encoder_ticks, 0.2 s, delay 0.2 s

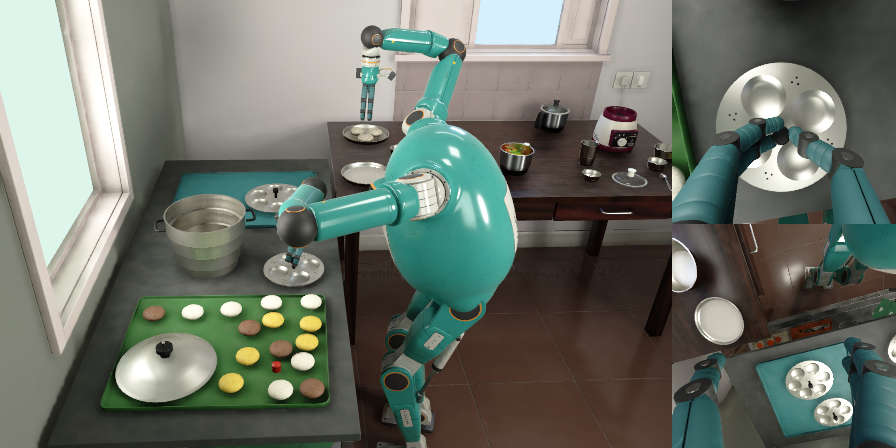R joints 75 134 -26 127 -42 99 122, 245 -365 331, 0 0 -100, 0 100 0, 126, tips 0 -75 146, 12 74 147, -12 74 147. L joints 93 64 -80 135 -113 81 5, 394 145 47, 25 0 -97, 0 -100 0, 6, tips 0 12 145, 12 -8 146, -12 -14 146. Torso joints 440. Base. Camera 52 1617 1046, 13 -85 -51, -99 -16 2
2904,3575,1753,3490,1569,3176,3433,126,0,-75,146,12,74,147,-12,74,147,3108,2778,1136,3585,765,2970,2101,6,0,12,145,12,-8,146,-12,-14,146,440,0,0,2048

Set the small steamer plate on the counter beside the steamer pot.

2904,3575,1753,3490,1570,3176,3433,126,0,-75,146,12,74,147,-12,74,147,3107,2779,1135,3587,762,2969,2102,17,0,20,146,12,-17,146,-12,-22,147,440,0,0,2048
